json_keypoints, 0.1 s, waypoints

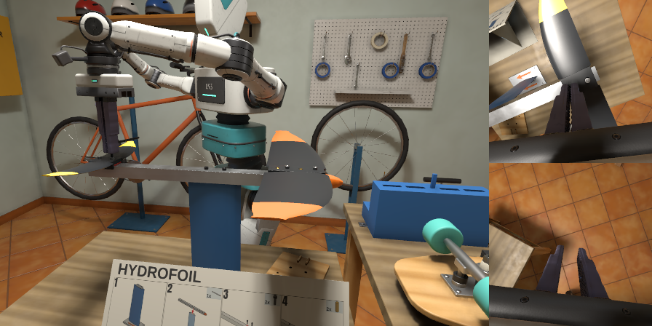R 457 -392 480, 33 -7 -94, -44 -90 -9, 24. L 580 276 429, 1 0 -100, 48 -88 0, 4. Base. Camera 740 1013 588, -58 -77 -27, -80 60 1
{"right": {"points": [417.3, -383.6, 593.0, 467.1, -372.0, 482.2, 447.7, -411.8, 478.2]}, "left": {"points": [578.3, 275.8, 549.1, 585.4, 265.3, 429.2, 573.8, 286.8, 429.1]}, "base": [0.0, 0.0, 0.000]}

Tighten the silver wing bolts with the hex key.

{"right": {"points": [418.5, -384.6, 593.5, 467.2, -371.5, 482.3, 448.1, -411.4, 478.1]}, "left": {"points": [578.3, 274.6, 546.1, 583.6, 265.2, 426.2, 574.0, 283.0, 426.1]}}
